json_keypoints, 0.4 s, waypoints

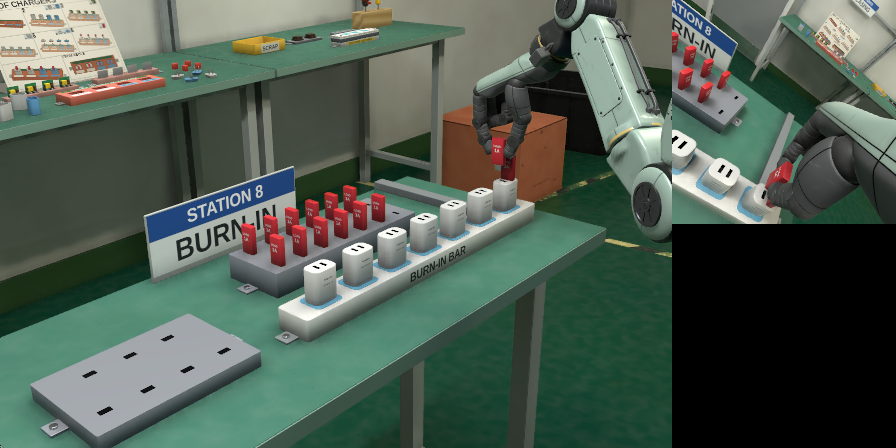R 426 -309 147, 0 0 -100, 94 -35 0, 8, tips 19 37 148, 21 74 150, 9 54 76, -13 51 67. Camera 119 976 540, 40 -84 -38, -91 -42 -3
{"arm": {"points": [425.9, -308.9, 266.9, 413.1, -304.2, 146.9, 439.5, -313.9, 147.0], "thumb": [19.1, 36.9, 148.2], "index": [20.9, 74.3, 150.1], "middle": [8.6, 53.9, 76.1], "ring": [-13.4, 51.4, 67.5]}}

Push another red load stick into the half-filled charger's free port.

{"arm": {"points": [418.6, -314.4, 253.5, 409.0, -311.2, 133.5, 427.7, -318.2, 133.5], "thumb": [20.4, 51.1, 143.9], "index": [22.9, 60.3, 145.0], "middle": [8.6, 53.4, 76.3], "ring": [-13.4, 51.5, 67.4]}}
